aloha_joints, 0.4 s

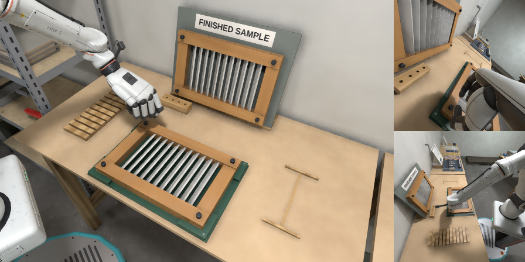R joints -29 25 109 -65 65 102, 592 137 87, 0 -1 -100, 49 -87 1, 12, tips 24 43 155, 25 91 157, 9 62 105, -14 57 94, -31 55 85. Torso joints 533. Base. Camera 335 -557 736, 40 57 -71, 82 -58 0
[-0.498, 0.444, 1.899, -1.133, 1.142, 1.780, 0.09, 0.024, 0.043, 0.155, 0.025, 0.091, 0.157, 0.009, 0.062, 0.105, -0.014, 0.057, 0.094, -0.031, 0.055, 0.085, 0.533, 0.000, 0.000, 0.000]

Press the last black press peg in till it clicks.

[-0.506, 0.472, 1.900, -1.128, 1.117, 1.814, 0.09, 0.025, 0.043, 0.155, 0.025, 0.091, 0.157, 0.009, 0.062, 0.106, -0.014, 0.058, 0.094, -0.030, 0.055, 0.085, 0.533, 0.000, 0.000, 0.000]
